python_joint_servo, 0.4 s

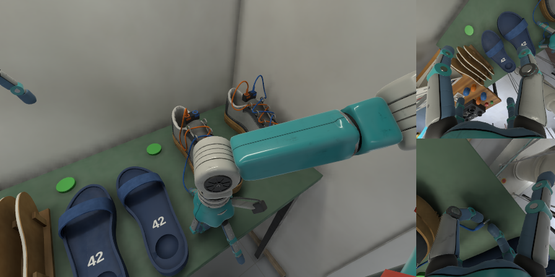R joints 19 27 -63 90 30 -75 -29, 290 -169 2, 0 0 -100, 2 100 0, 15, tips 0 -15 112, 95 0 110, 0 14 111, -94 0 110. L joints 74 30 -69 84 -101 89 -23, 479 88 312, 0 0 -100, 0 -100 0, 126, tips 0 73 123, 73 0 123, 0 -73 123, -73 0 123. Torso joints 665. Base. Head -36 44. Camera 142 -48 462, 58 -42 -70, -59 -81 0
right.servo_j([0.330, 0.479, -1.092, 1.569, 0.530, -1.307, -0.511])
right.gripper.move(0.015)
right.move_thumb(0.000, -0.015, 0.112)
right.move_index(0.095, 0.000, 0.110)
right.move_middle(0.000, 0.014, 0.111)
right.move_ring(-0.094, 0.000, 0.110)
left.servo_j([1.286, 0.524, -1.203, 1.473, -1.766, 1.557, -0.401])
left.gripper.move(0.126)
left.move_thumb(0.000, 0.073, 0.123)
left.move_index(0.073, 0.000, 0.123)
left.move_middle(0.000, -0.073, 0.123)
left.move_ring(-0.073, 0.000, 0.123)
torso.move(0.665)
base.move(0.000, 0.000, 0.000)
head.move(-0.629, 0.775)

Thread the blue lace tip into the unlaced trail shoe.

right.servo_j([0.344, 0.531, -1.064, 1.728, 0.560, -1.424, -0.471])
right.gripper.move(0.016)
right.move_index(0.096, 0.000, 0.109)
right.move_ring(-0.097, 0.000, 0.107)
